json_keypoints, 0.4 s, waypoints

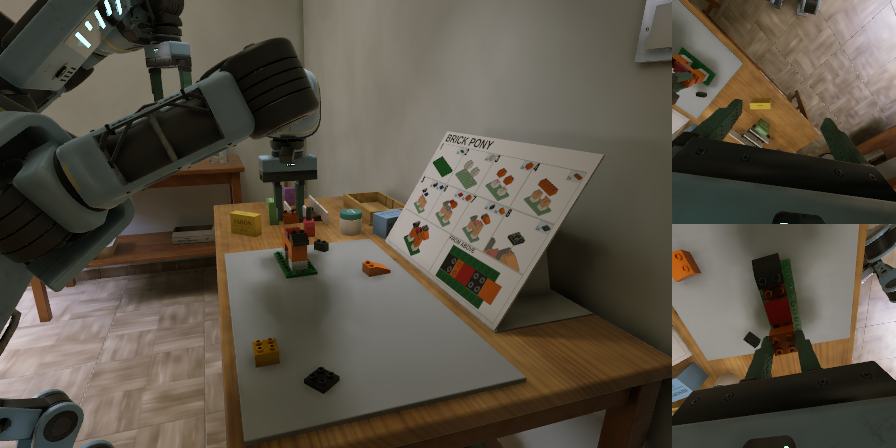R 545 -243 110, -1 0 -100, -85 52 0, 31. L 478 52 334, 0 0 -100, 0 100 0, 110. Base. Camera -32 -850 347, 73 61 -30, 64 -77 0
{"right": {"points": [546.4, -242.7, 230.0, 567.1, -256.3, 109.9, 523.9, -229.9, 110.1]}, "left": {"points": [478.1, 52.1, 453.9, 478.0, 117.0, 333.9, 478.1, -13.0, 333.9]}, "base": [0.0, 0.0, 0.000]}

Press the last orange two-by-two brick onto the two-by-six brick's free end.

{"right": {"points": [545.8, -243.2, 227.8, 562.2, -253.7, 107.7, 528.1, -233.0, 107.9]}, "left": {"points": [477.5, 51.9, 454.3, 477.7, 116.8, 334.2, 477.7, -13.2, 334.3]}, "base": [-0.3, 0.2, 0.000]}
